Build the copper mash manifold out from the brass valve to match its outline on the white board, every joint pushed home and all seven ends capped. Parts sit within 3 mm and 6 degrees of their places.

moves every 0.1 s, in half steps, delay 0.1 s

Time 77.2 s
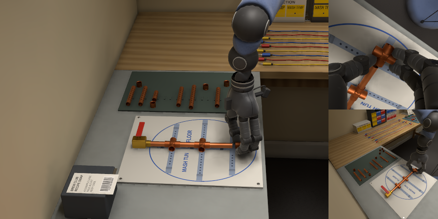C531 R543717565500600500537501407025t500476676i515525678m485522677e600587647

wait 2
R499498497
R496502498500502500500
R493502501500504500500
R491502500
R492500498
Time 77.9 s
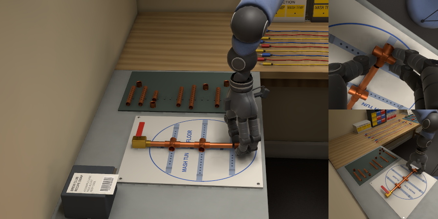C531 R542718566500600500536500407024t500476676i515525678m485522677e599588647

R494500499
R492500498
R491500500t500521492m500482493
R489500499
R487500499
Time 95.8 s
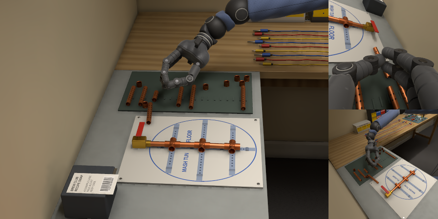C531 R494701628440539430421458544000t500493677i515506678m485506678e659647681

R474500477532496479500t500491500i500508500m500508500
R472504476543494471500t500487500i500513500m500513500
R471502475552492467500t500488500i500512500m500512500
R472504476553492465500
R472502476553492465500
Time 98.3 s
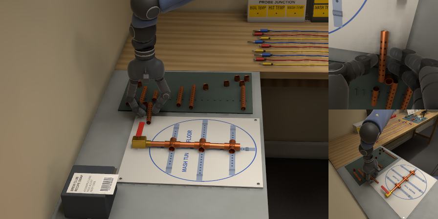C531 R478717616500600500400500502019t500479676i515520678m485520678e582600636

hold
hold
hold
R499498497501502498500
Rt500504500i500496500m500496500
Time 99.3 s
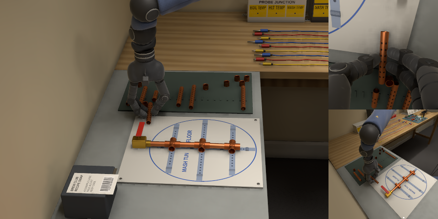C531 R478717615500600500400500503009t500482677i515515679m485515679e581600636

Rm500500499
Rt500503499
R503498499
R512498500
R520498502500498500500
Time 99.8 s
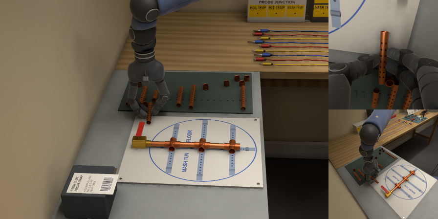C531 R479718616500600500400500503010t500484676i515516678m485516678e582600637

R534498509500492500500e526496523
R544498515500486500500e535490528
R547498523500478500500e535488528
R538498523500468500500e529492523
R527498517500460500500e520488513
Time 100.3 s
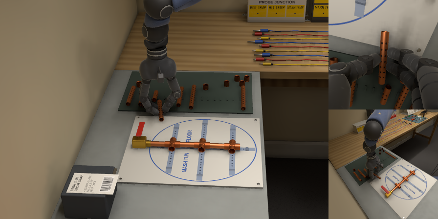C531 R488718621500600500401500487010t500484676i515516678m485516678e591597643

R518498508500452500500e510486503
R513496505500440500500e505480496
R510498503500432500500
R507498499500428500500
R507498499500428500500
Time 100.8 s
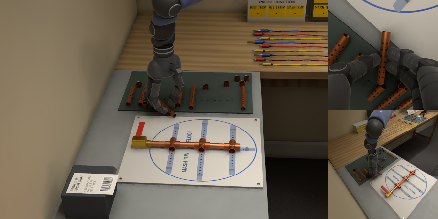C531 R492718622500600500426500432010t500484676i515516678m485516678e593591643

R505496498500428500500e494478485
R504498500500428500500e497492494
R501496498502430501500e497506501
R503500499502436501500i500498500
R501498498500452500500
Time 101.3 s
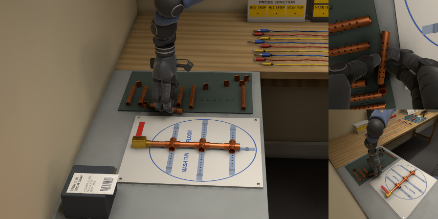C531 R493718623499600500478500402010t500484676i515517678m485516678e594588642

R502498496500468500500
R500498496500484500500
hold
hold
hold
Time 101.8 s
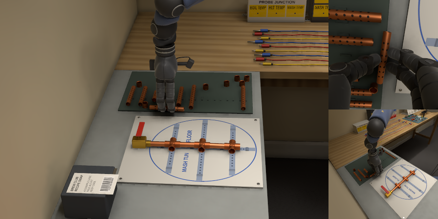C531 R493717623500600500488500401009t500484676i515517678m485516678e593586641

R502500496507502499500t500501500i500499500
R500500496515506497500t500499500i500499500e476512485
R499502493523508496500t500498500i500502500m500502500e466520479
R499504493525510496500t500497500i500503500m500503500
R499504493523508496500i500503500m500503500
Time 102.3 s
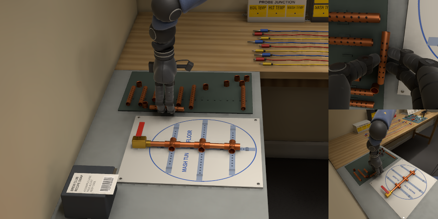C531 R493718622502599513483513402013t500482676i515518679m485517678e588588637

R499500493515506497500
R500500496t500499500
R501502498503500499500
hold
R501502498i500502501
Ri500503501
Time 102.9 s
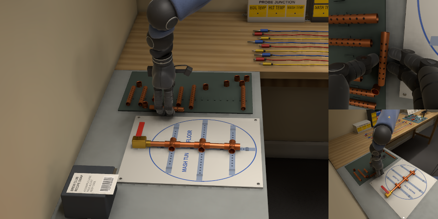C531 R493719622504598519481520404015t500480676i515518678m485518677e584587633

hold
R501502498502500501500t500504500i500497501m500497501
Rt500505500i500496500
Rm500496500
Rt500503499i500498499m500498499
Rt500510495i500493497m500493497
Rt500516492i500488495m500488495
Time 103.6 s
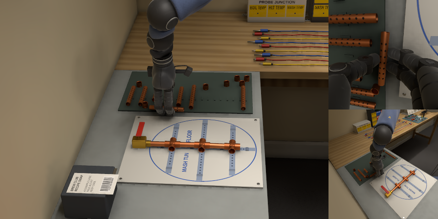C531 R492719622503598520481520404011t500483677i515517678m485516678e584587633

Rt500518492i500486495m500487495
hold
Rt500516493
hold
hold
R501492498
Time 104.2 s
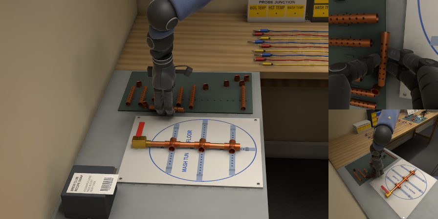C531 R493719622504598520481520404009t500485676i515516677m485516677e584587633

R501480498497502501500
R499464502493508505500
R496452503485518510500
R494456506469534515500
R491470509454548521500
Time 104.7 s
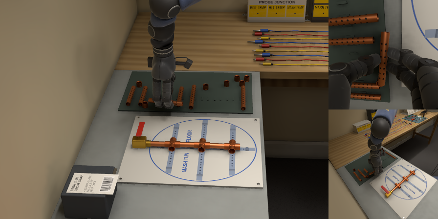C531 R491710623498600504463503407008t500484676i515516678m485515677e593587641

R488480514445556520500e590576602
R485482515441558516500e589584592
R483480514438556509500
R483482514435554505500
R483484514434552500500
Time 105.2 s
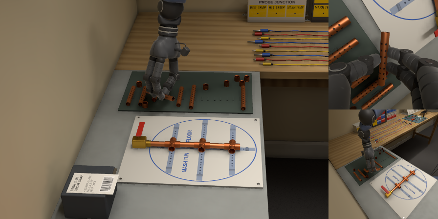C531 R487706625481591463429462441008t500484676i515516678m485515677e614607663

R483488514430550494500
R482490513428546490500
R482490513427542487500
R482490513426538482500
R480492512424532476500
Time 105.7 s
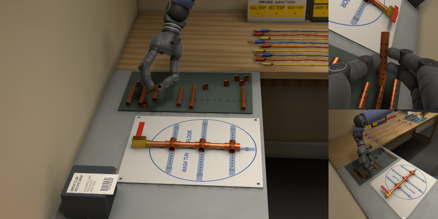C531 R481702628466554423411456508008t500484676i515516678m485515677e624637671

R480494512423526474500e490620485
R479494509423522474500e486618481
R482494508429516475500
R484494505437510477500
R483494502455506482500
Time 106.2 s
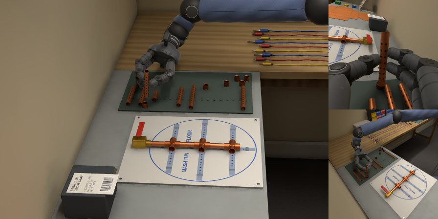C531 R476699631461512408408493538008t500484676i515516678m485515677e620664667

R485494503470502488500
hold
hold
hold
hold
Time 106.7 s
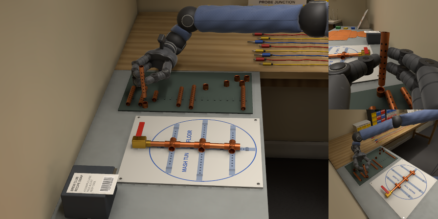C531 R475699632461505408408500539008t500484676i515516678m485515677e617668664

hold
hold
R500496496
R501496494
hold
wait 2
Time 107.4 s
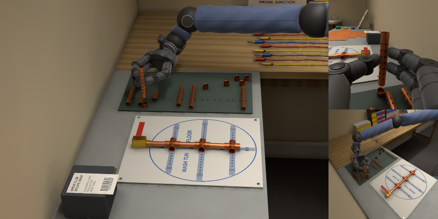C531 R475699631461505408408500539008t500484676i515516678m485515677e617668664

R502508496497502501500
R503518495
R502522496
R499512497
hold
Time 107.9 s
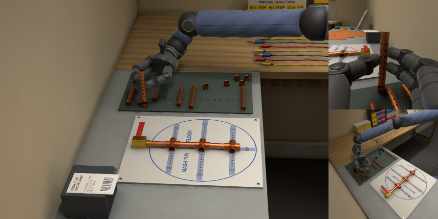C531 R475703631461503408408500539008t500484676i515516678m485515677e617671663

hold
R502496496
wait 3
R502498496502500501500
R502500496
R502502496
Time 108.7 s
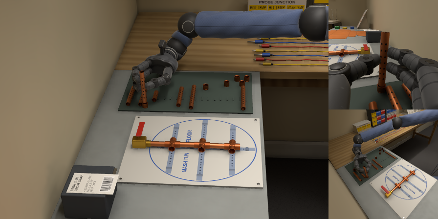C531 R475703631461504408408499539008t500484676i515516678m485515677e617671663

R500502496
R500502496
R500500496503498499500
R502500496
R500496496500500500500
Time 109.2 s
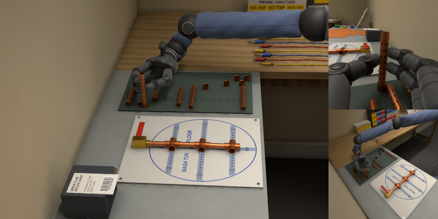C531 R475704631461505408408499539008t500484676i515516678m485515677e616670663

R502498496
hold
hold
hold
R500498496t500515494i500486494m500487495
R500500496
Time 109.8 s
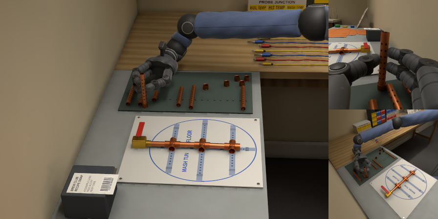C531 R475705631461504408408499539008t500484676i515516678m485515677e616671663

hold
R502500496
hold
hold
R502492496
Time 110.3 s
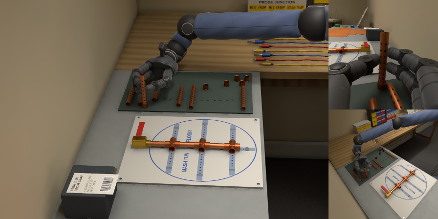C531 R475705631461504408408500539008t500484676i515515677m485515677e616671663

R501488498
R501480498
R501474494502500501500
R504466480506500506500
R509462464516498513500
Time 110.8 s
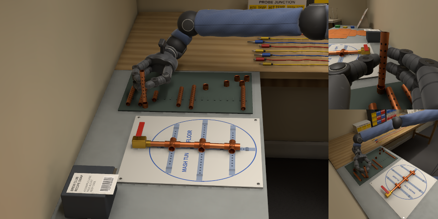C531 R475700629461506408408496539008t500484676i515515677m485515677e618670664

R513472448532494529500
R515484440548492545500
R514496437557486554500
R515500440559482555500e520428522
R512500441560478553500e508418518
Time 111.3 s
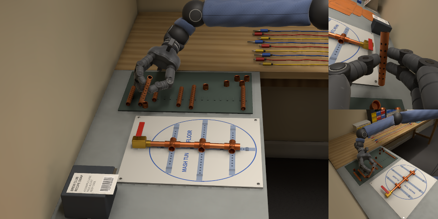C531 R478698615463528411416450519008t500484676i515515677m485515677e626660670

R514502441560474553500
R515502440559468551500
R515502440558466548500
R512502441556462547500
R512502441555458544500
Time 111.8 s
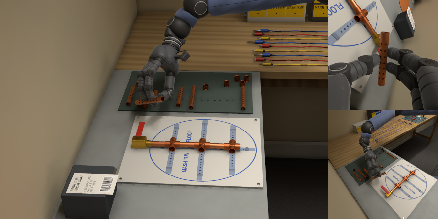C531 R482701599468557424455421459008t500484676i515515677m485515677e625639672

R513502439555452542500e460406478
R513502439554450539500e457402474
R513504439551446535500
R513504439551444532500
R511504438550440530500
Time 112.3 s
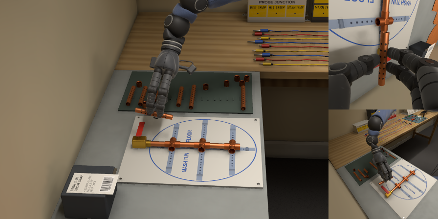C531 R486703586476577441504440420008t500484676i515515677m485515677e615616665

R511504438549438527500
R511504438546436523500e432406433
R511504438544434520500e431408426
R511504438543430517500e426412414
R513508439542430512500e425416404
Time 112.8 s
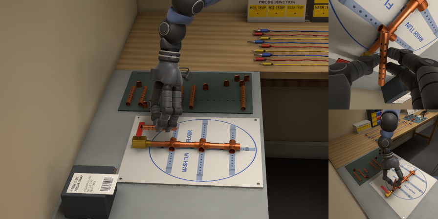C531 R489706571485592464562481424008t500484676i515515677m485515677e598592647

R513508439539428508500e424420394
R511510438538428505500e424428385
R512512436536426501500e423436375
R513518439533430498500e428448374
R511526447523448495500e441472399
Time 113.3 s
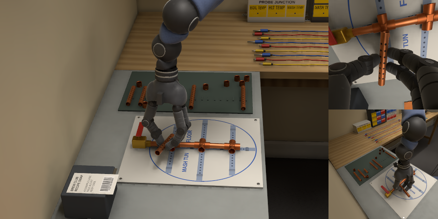C531 R493711555497600493598501480008t500484676i515515677m485515677e579573618

R509534459514470496500
R505532478505488498500
R503522490
R501510498
hold
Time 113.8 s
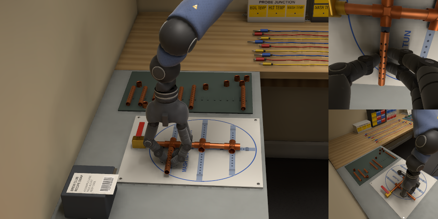C531 R494717552499600497599500489008t500484676i515515677m485515677e573574609

hold
hold
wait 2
R500498500
hold
hold
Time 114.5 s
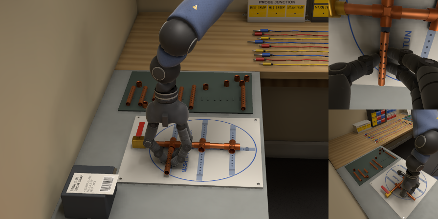C531 R493717552499600496599500489008t500484676i515515677m485515677e573574609

R501496498
hold
R501496498
R501488498
R500476500500502500500
R498462512496510503500
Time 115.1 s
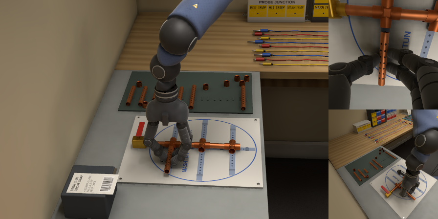C531 R493715552499600496599500488008t500484676i515515677m485515677e574573610

R495456529493524505500
R493464546484546507500
R492476552476564507500e560542606
R491486554469572506500e568560617
R489488553468574505500e571572617
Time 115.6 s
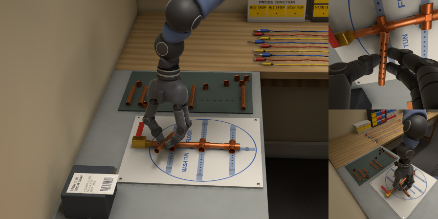C531 R491707565487597481581499442008t500484676i515515677m485515677e588578631

R490490552465574501500e573580611
R491490550462572499500e577584604
R491490550459572496500e578588595
R492492552456570492500e578592586
R492494552453566490500e578594577
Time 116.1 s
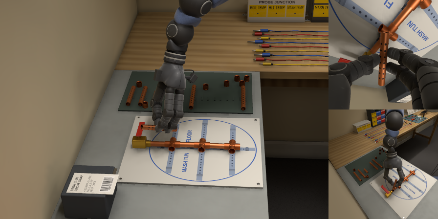C531 R488705578472587460530469410008t500484676i515515677m485515677e607599656

R492494552452564487500
R490492552450562484500
R490492552448562483500
R489494553445558479500
R490494552444554478500e564594537
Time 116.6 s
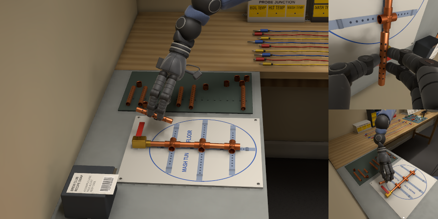C531 R485703590459572444479433428008t500484676i515515677m485515677e626623671

R490496552441552474500e557590529
R491494550439550473500e555594524
R491496550439546471500e551596515
R491496550437542470500e544594511
R490494552435538469500
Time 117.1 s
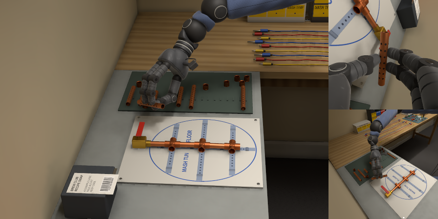C531 R482701606447548430437422495008t500484676i515515677m485515677e639645676

R489494549434534466500
R488494551432530465500
R489496549431526464500
R489496549429522463500e511590483
R487494548430520461500t500516493i500488495
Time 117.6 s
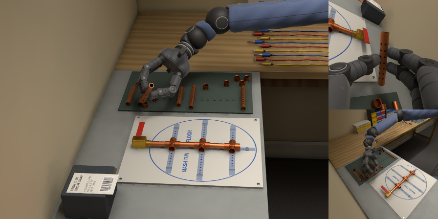C531 R478699620441521422422463550008t500484676i515515677m485515677e645668675

R488494546435514464500
R489496544444510469500
R490494543463506480500
R492494532481502489500
R495492518492500498500
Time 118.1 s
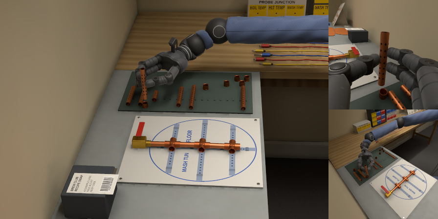C531 R476698631439506421421499561008t500484676i515515677m485515677e644681670

hold
hold
R500498496500502500500
hold
hold
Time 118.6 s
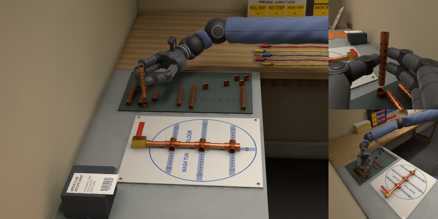C531 R476698631438505422421500562008t500484676i515515677m485515677e644682670

hold
hold
R501508498500498500500
R501520498
R501522498
R499514497
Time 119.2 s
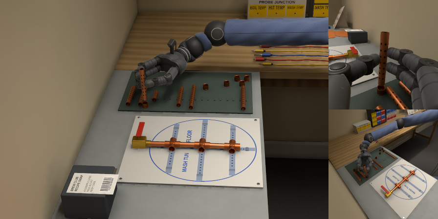C531 R476702631439505421421500561008t500484676i515515677m485515677e643683669

hold
hold
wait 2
R501498498
R501500498
R501502498502500501500
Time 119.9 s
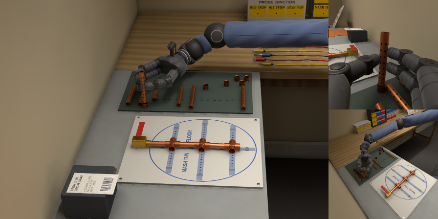C531 R476703631439505421421500561008t500484676i515515677m485515677e643683669

R500502496
R500500496
R500502496
hold
hold
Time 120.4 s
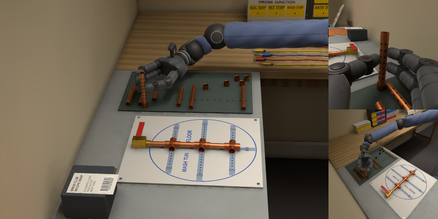C531 R475704631439505421421499561008t500484676i515515677m485515677e643683669

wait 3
R499498497
R499500497
hold
R502500496
R502500496
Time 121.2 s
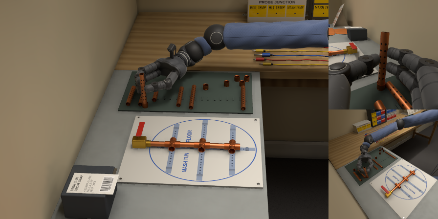C531 R475705631439505421421499561008t500484676i515515677m485515677e642684669

hold
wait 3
R499498497
R499500497
hold
R502500496
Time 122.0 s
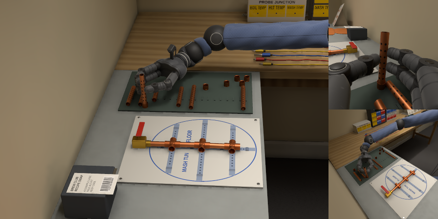C531 R475706631439505421421499561008t500484676i515515677m485515677e642684669

R502502496
hold
R499500497
R499500497
hold
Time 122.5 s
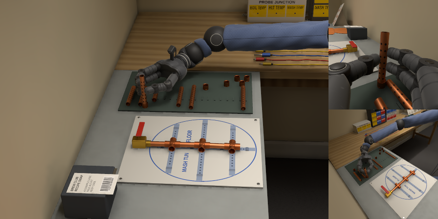C531 R475707631439505421421499561008t500484676i515515677m485515677e642684669

R502500496
R502502496
hold
hold
R501496498
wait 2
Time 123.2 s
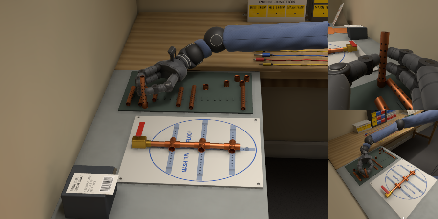C531 R475707631439505421421499561008t500484676i515515677m485515677e642684669

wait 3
R501498498
R499500497
hold
R500502496
hold
